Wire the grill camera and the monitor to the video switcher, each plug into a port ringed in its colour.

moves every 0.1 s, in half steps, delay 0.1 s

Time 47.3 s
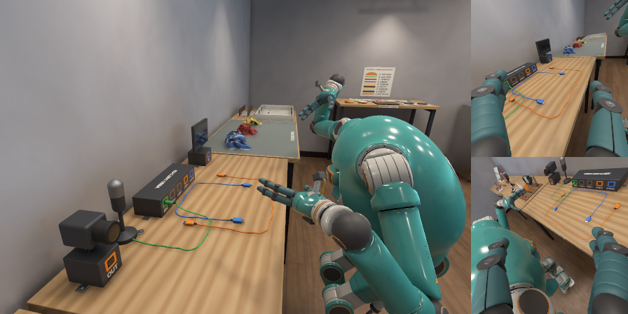C520 R585546522443549434445537575126t500425646i512574647m488574647e615581601 L533578406465507593592523532126t500575645i512426647m488426647e603631351

hold
R502494499 L500494500e494500506
R502480499e487482498 L502478499e484494514
R502464499501500502500e482466496 L502462499501500502500e479482518
R502452499e485454494 L500452500e477472514
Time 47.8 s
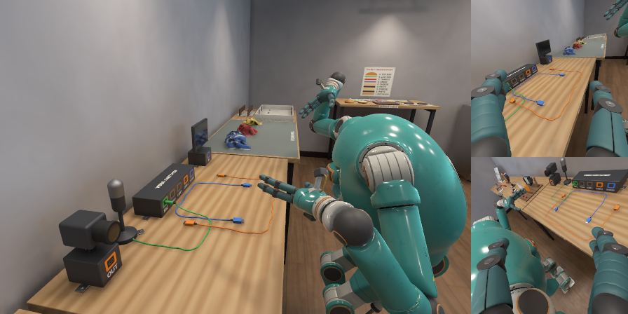C520 R585543522443549434445537575126t500425646i512574647m488574647e614579601 L533575406465507593592523533126t500575645i512426647m488426647e601630352

R502448499e490450495 L500448500e478464510
R502450499e492454494 L500452500e484462510
R502456499e493462492 L500458500500500500500e489464512
R498464501e495470491 L500464500e496466514
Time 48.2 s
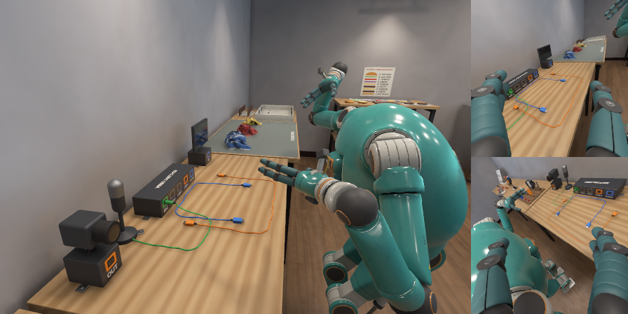C520 R586530522443549434444536575126t500425646i512574647m488574647e611566599 L533562406465506593591524533126t500575645i512426647m488426647e596621356

R496478501e493486486 L498478501499500498500e507468519
R494494502499500498500e494502487 L498496501e510482518
Re495506493 L498504501499500498500
hold
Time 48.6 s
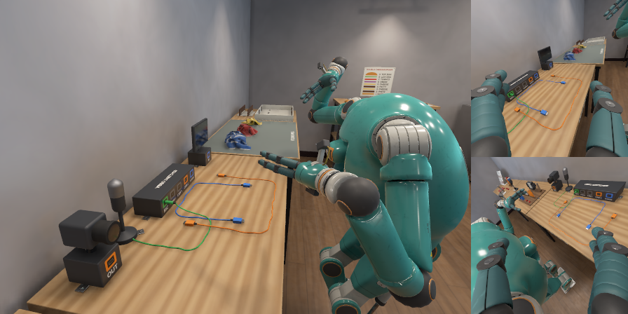C520 R585528522444549434445537575126t500425646i512574647m488574647e610564597 L533560406465507593592523533126t500575645i512426647m488426647e597616359

hold
R502498499
B501499500
B509495502
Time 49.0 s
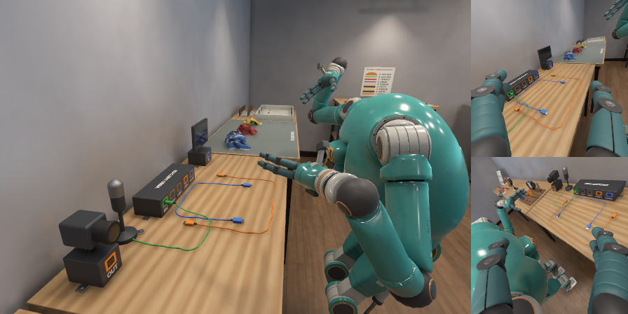C520 R585528522444549434445537575126t500425646i512574647m488574647e610565597 L533560406465507593592523533126t500575645i512426647m488426647e597616359

B522488504
B533481507
B539478508
B536480507
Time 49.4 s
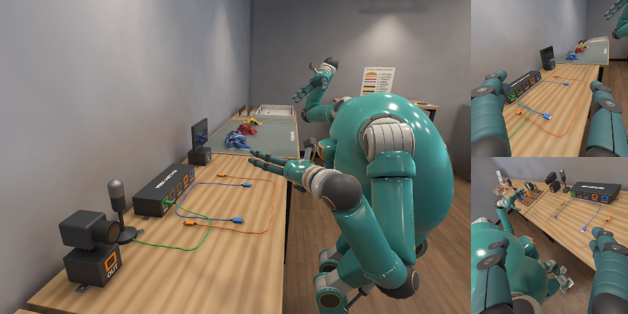C520 R573528532445549433443537574126t500425646i512574647m488574647e596565607 L523560414463507593591523534126t500575645i512426647m488426647e588616368

B524486504
B509494502
hold
hold
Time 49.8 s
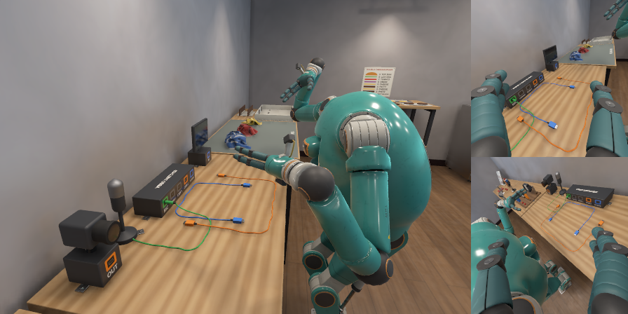C520 R566528537446549432443537573126t500425646i512574647m488574647e589565612 L517560419463507592591523535126t500575645i512426647m488426647e583616373

hold
hold
hold
L502500499
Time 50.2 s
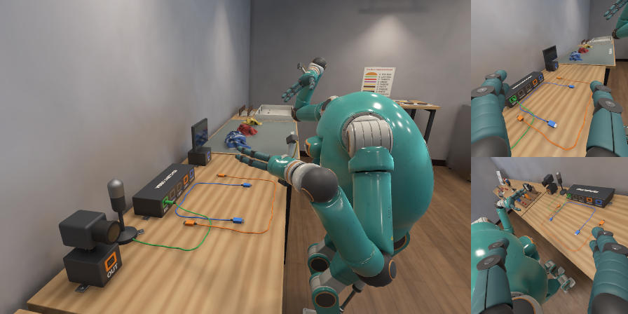C520 R567528536445549432443537573126t500425646i512574647m488574647e590565611 L518560418463507592591523535126t500575645i512426647m488426647e584616373

hold
hold
hold
hold
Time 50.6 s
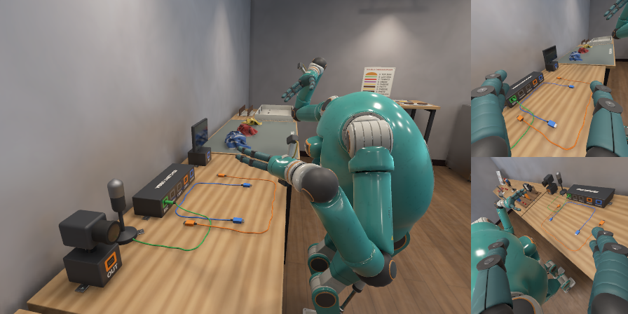C520 R567528536445549432443537573126t500425646i512574647m488574647e590565611 L518560418463507592591523535126t500575645i512426647m488426647e584616373

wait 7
L498502501499500498500t500499500i500501500m500501500
L490516508495496493500t500491500i500509500m500509500
L481534517488490485500t500488500i500512500m500512500
L472546524480484473500t500489500i500511500m500511500
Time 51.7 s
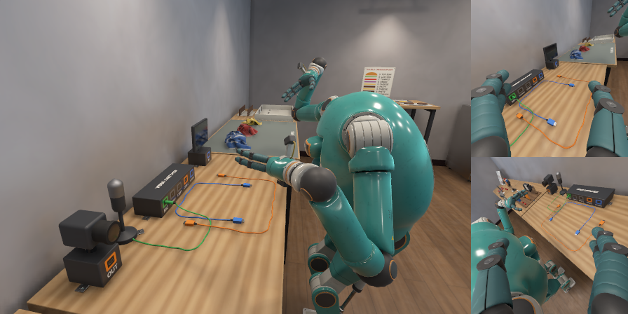C520 R567528536445549432443537573126t500425646i512574647m488574647e590565611 L517563420461511591591520536121t500570646i512432647m488432647e584616372

L469552526473480465500t500492500i500511500m500511500
L469552526470478464500t500493500i500511500m500511500
L472546524472478461500t500494500i500511500m500511500
L476540521472478461500t500494500i500511500m500511500
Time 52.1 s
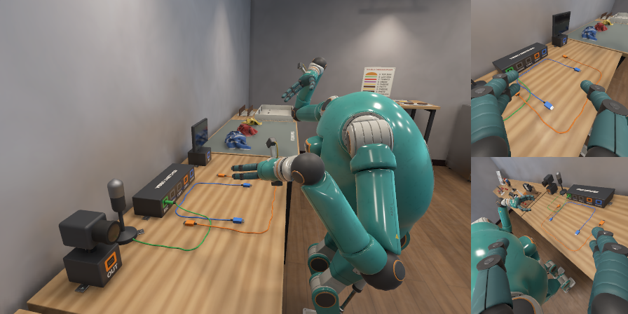C520 R567528536445549432443537573126t500425646i512574647m488574647e590565611 L510575425455539580588506547096t500558646i512446647m488446647e583611365

L477536521470478462500t500494499i500511496m500511496e432442458
L479534520470476462500t500493499i500511492m500511492e420438464
L481532519472476461500t500492500i500513486m500513486
L482532517472478461500t500491497i500512487m500512487
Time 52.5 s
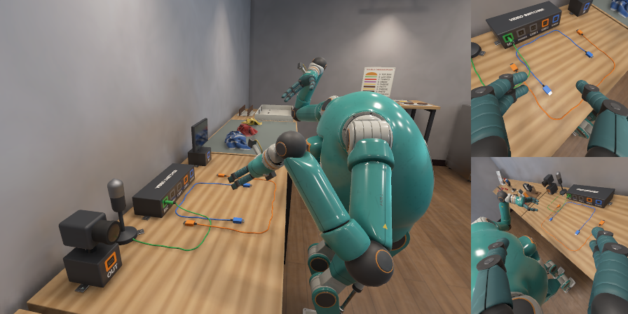C520 R567528536445549432443537573126t500425646i512574647m488574647e590565611 L505584429458568560578494562073t500551645i512461641m488461641e569598355

L482528517472478463500t500491494i500511492m500511492
L482528517472478461500t500491490i500503496m500503496
L484528516472478461500t500487487i500504499m500504499e411416512
L486530515472478461500t500489490i500503500m500503500e419412516
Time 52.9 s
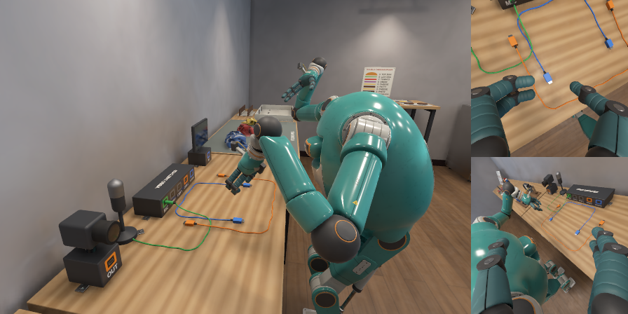C520 R567528536445549432443537573126t500425646i512574647m488574647e590565611 L502591432473589536563488577050t500538638i512472631m488472631e548582354

L486530515472478461500t500492494e423426529
L486530515472478461500t500495498i500502500m500502500e427448545
L488530513470480464500t500500503i500505498m500505498e434462553
L489532512470480464500t500506502i500501500m500501500e439472557
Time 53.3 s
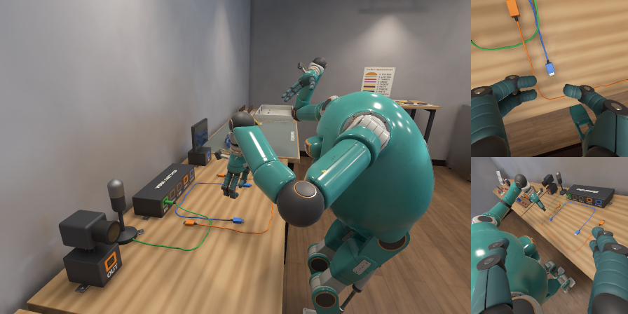C520 R567528536445549432443537573126t500425646i512574647m488574647e590565611 L499599434500600509543492590035t500528630i512475630m488475630e527564364

L489534512472478461500t500496499i500501500m500501500e444476559
L489536512472478461500t500496498i500498501m500498501e449480560
L489536510472480463500e456484562
L492534507476482468500e466490554
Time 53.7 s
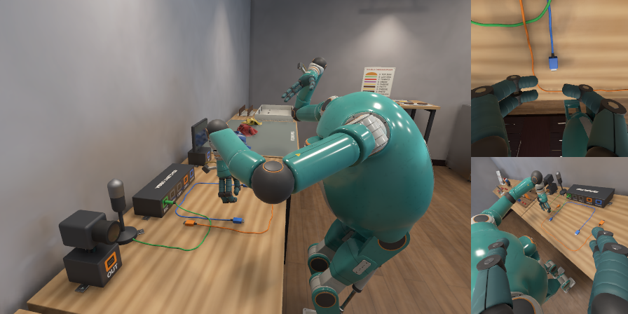C520 R567528536445549432443537573126t500425646i512574647m488574647e590565611 L497607435529595489526503597034t500526630i512475631m488475631e516559377

L494530506481486475500e475494545
L497528503488490485500e485498529
L499522503494496494500e492498513
L500514500497498497500e496500506
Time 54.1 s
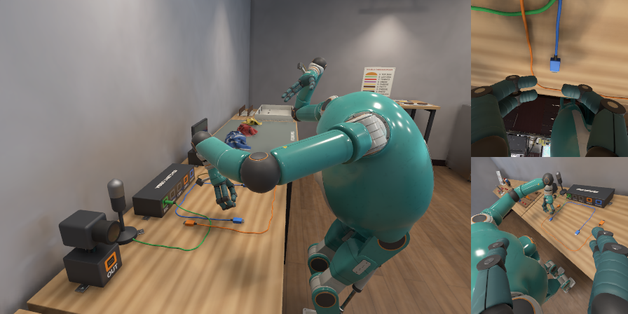C520 R567528536445549432443537573126t500425646i512574647m488574647e590565611 L496612436543589482519510598034t500526630i512475631m488475631e512558384

hold
hold
hold
L501518502e500498500
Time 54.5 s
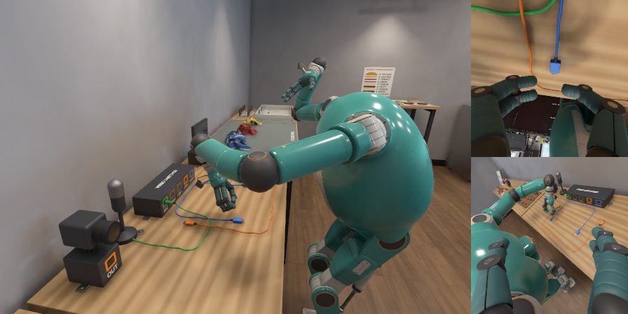C520 R567528536445549432443537573126t500425646i512574647m488574647e590565611 L496613436543588482518511598034t500526630i512475631m488475631e512558384

L501536504e499494503
L501538504e499492503
L501534502501500502500e497492503
L501530502e499500503
